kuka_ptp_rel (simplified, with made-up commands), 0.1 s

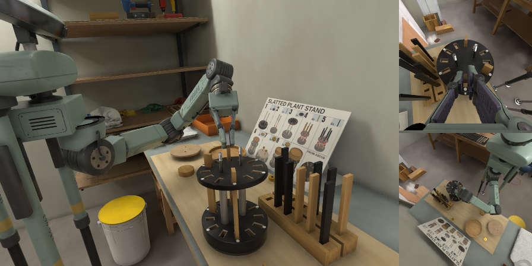R joints -44 80 50 108 57 95 33, 612 -156 1056, -21 -68 -70, -95 30 -1, 9. Torso joints 610. Base. Camera 398 -700 1272, 23 92 -31, 96 -27 -9

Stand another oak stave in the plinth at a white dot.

PTP_REL {A1 0.96, A2 2.44, A3 -0.14, A4 -0.81, A5 -0.02, A6 0.71, A7 -0.82}
GRIP(8.1)
